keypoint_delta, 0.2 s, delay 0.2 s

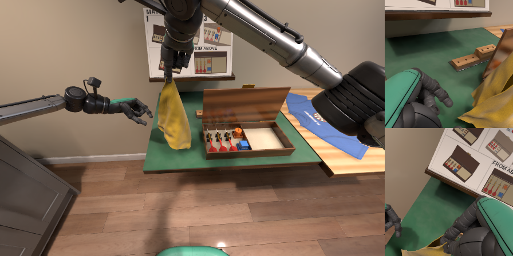R -73 176 394, -25 97 1, -3 -2 100, 0, tips 8 45 124, 17 51 126, 6 45 63, -10 43 56, -22 42 51. L -179 352 417, 72 66 -23, -27 -4 -96, 17, tips 15 -24 124, 15 -69 126, 6 -44 74, -10 -40 66, -21 -39 60. Base. Head 0 39. Camera 511, 0 70 72, 100 0 0

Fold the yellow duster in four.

R500500500t509522491i504476488m500499500r500500500l500500500 L507532532503459456522457458t500500500i499500499m499500500r500500500l500500500 B500500500
